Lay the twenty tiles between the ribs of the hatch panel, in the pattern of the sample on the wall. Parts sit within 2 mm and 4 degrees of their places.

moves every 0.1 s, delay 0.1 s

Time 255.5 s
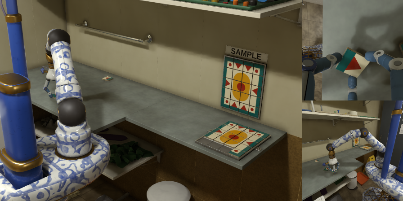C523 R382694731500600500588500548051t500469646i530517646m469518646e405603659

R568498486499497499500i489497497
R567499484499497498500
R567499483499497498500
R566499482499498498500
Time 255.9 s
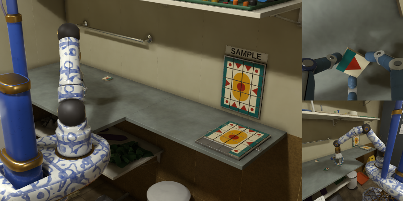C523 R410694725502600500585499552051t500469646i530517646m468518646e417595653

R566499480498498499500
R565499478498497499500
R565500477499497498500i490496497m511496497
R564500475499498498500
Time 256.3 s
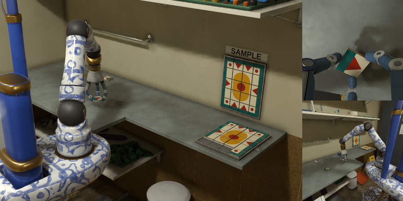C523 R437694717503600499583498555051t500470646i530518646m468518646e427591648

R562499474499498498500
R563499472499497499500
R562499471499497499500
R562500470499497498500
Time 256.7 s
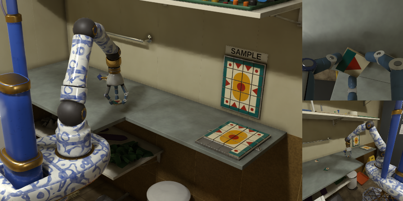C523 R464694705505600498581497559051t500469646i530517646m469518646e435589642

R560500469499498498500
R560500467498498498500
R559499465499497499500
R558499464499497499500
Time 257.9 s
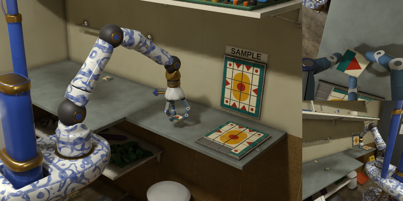C523 R535694658510599495573496568051t500470646i530517646m469518646e463594631

R549500453499497498500
R549500452499497498500
R547500450499497498500
R546500449499498498500
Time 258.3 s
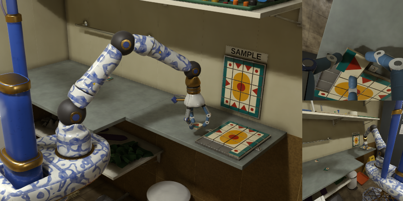C523 R556694638512599494570496571051t500470646i530517646m469518646e475600625

R545500449499498498500
R542501450499497498500
R536501455
R528501463500498498500
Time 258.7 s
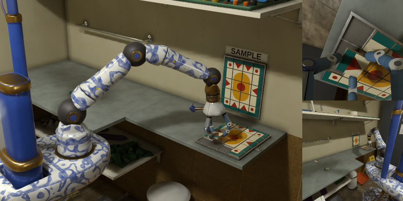C523 R573694617513599494568495573051t500470646i530517646m469518646e487609616

R519501474
R512501483499499499500t500504499i488497497m512495497
R506500492
hold
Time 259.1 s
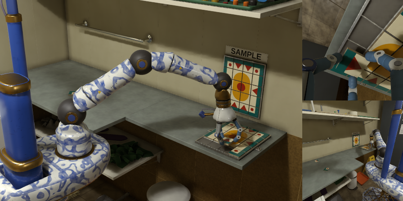C523 R579694609514599494567495574051t500470646i530518646m469518646e491614612

hold
Rm512496497
R499501500500500499500
R498506500501500498500
R497511500502500496500
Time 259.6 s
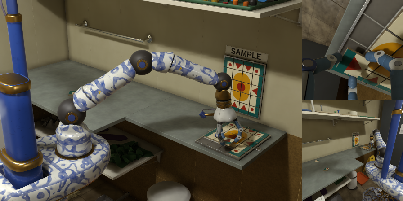C523 R579695609515599493567495574051t500470646i530518646m469518646e490613612

R498514499t500503499
R498513500
R499510500
R499506500
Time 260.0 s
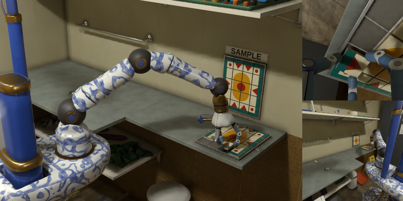C523 R578700609519598495566491574052t500469646i530518646m469518646e490612612

R497503500
R497501500
R498500500499500501500
R499500501498500502500i492497498m509498498
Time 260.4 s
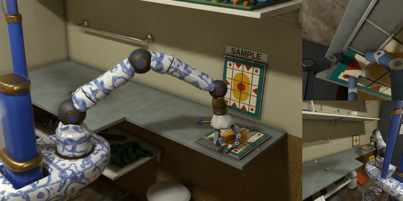C523 R578701609518598495566491574051t500470646i530518646m469518646e490612612

Rt500501500i497499500m503499500
Rt500499500i501500500m499500500
R499500500t500498500i501501500m499500500
Rt500498500i502501500m499501500
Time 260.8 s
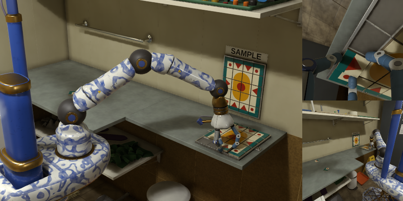C523 R577702609517598493567494574054t500469646i531518647m467519647e490613612

Rt500497500i503501500m499501500
Rt500493500i506503500m497503499
Rt500493500i506503500m497503499
Ri506503500m498501499
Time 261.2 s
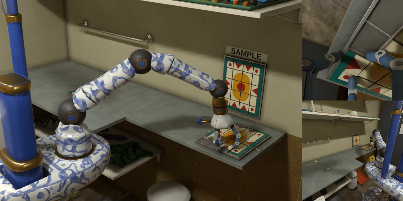C523 R577702609517598493567494574061t500463646i533520646m465520646e490613612

Ri505502500m501499500
Ri505502501
hold
hold
R500496500t500497500i505502500m498501500
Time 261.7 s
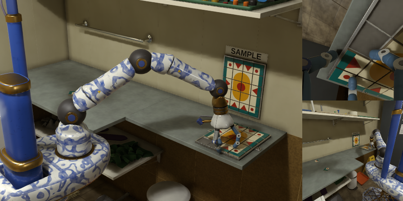C523 R577701609517598493567494574066t500460646i537522646m465520646e490613612

R500491500
R501486500500500502500i501501500
R501483500502500505500i497499500
R502484500504501509500
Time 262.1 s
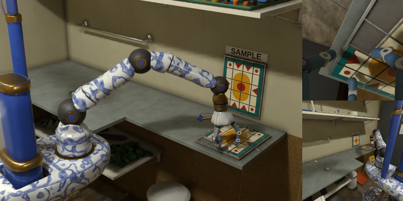C523 R577696609514599494567495574072t500457646i540523647m463521646e491613612

R501487499505501511500
R501493500504500509500i498499500
R501497499503500506500
R500499500501500504500
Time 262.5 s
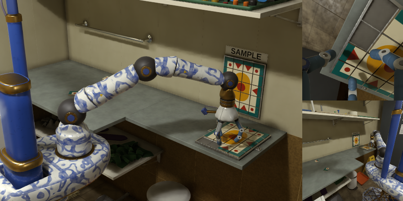C523 R577693609502600500567499574070t500457646i538522647m463521646e496621609

hold
hold
hold
B500501500
B500506500
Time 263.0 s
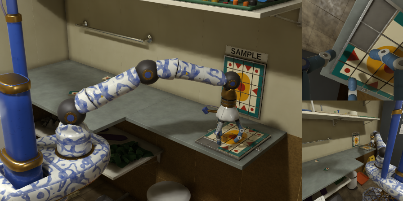C523 R577693609500600500567500574070t500457646i537522647m463521646e497622608

B499517500
B498529500
B497539500
B496546500
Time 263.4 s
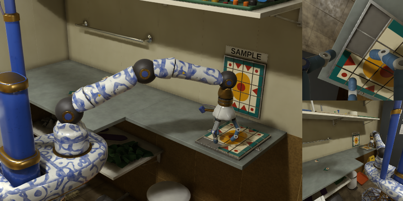C523 R571693615500600500567500574070t500457646i537522647m463521646e489622616

B496552500
B496553500
B496551500
B497546500
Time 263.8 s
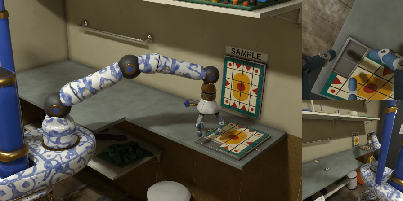C523 R555693630500600500567500574070t500457646i537522647m463521646e473622630

B497539499
B498529500
B499516500
hold
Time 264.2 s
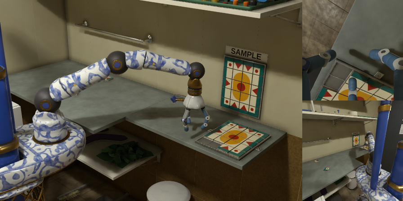C523 R545692639500600500567500574070t500457646i537522647m463521646e464622639

R501500499501500500500
R500500499
hold
hold
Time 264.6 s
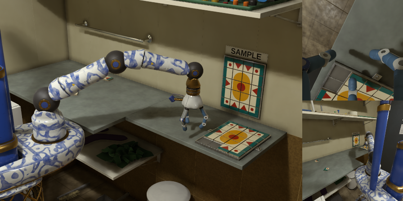C523 R544693639500600500567500574070t500457646i537522647m463521646e464622638

hold
hold
R496500506501501500500
R492500514501502499500
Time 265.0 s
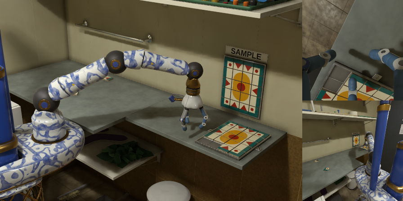C523 R545693639500600501568500574070t500457646i537522647m463521646e463621639

R485499524502503498500
R479499534503504498500
R473499544505506498500
R468499552506507497500
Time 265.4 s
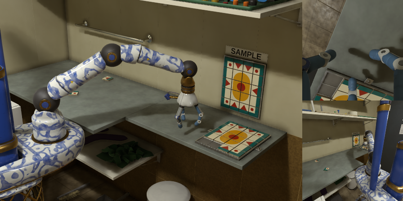C523 R538693651503600504571495570070t500457646i537522647m463521646e456611644

R465499556506508497500
R465499556506508497500
R466499556506508498500
R466499556506507498500
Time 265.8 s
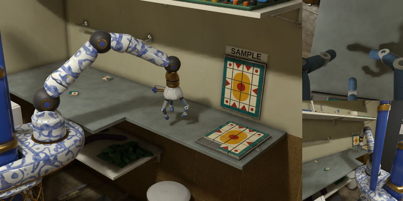C523 R524693674508599512578486561070t500457646i537522647m463521646e444600651

R466500557507507498500
R466500556507507498500
R466499556507508498500
R466499556507508498500
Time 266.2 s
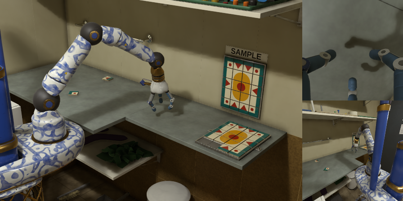C523 R510693698513597520584478550070t500457646i537522647m463521646e434595657

R466500556507507498500
R466500556507507498500
R465500556507507498500
R465500557508507499500
